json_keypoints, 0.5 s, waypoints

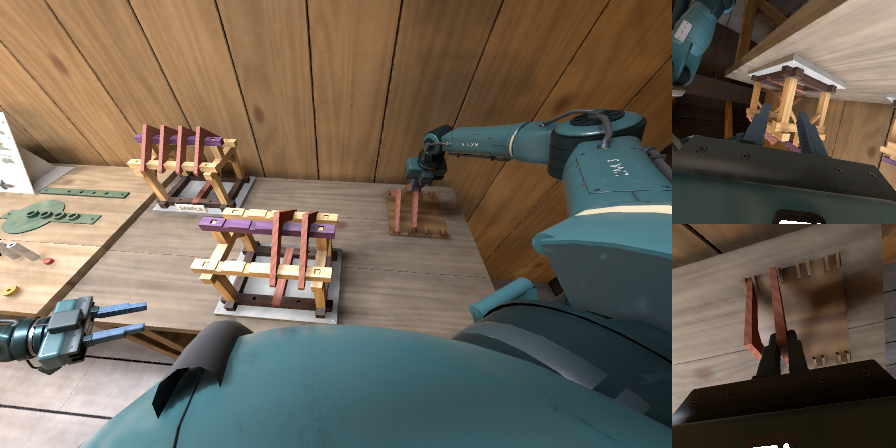R 535 -541 130, 22 -13 -97, -50 -87 0, 11. L 434 275 132, 0 -91 -41, 100 0 0, 38. Base. Head -25 48. Camera 101 -34 620, 61 -28 -74, -42 -91 0
{"right": {"points": [508.6, -525.2, 245.6, 543.2, -527.4, 129.7, 527.5, -554.6, 129.7]}, "left": {"points": [433.7, 384.6, 180.8, 462.7, 274.9, 132.0, 404.7, 275.0, 132.0]}, "base": [0.0, 0.0, 0.000], "head": [-0.438, 0.839]}

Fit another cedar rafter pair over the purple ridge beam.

{"right": {"points": [496.6, -421.8, 397.1, 528.2, -428.7, 281.1, 517.9, -446.3, 281.2]}, "left": {"points": [433.7, 384.7, 180.9, 462.7, 275.1, 132.1, 404.8, 275.1, 132.0]}, "base": [0.0, 0.2, 0.000], "head": [-0.437, 0.839]}
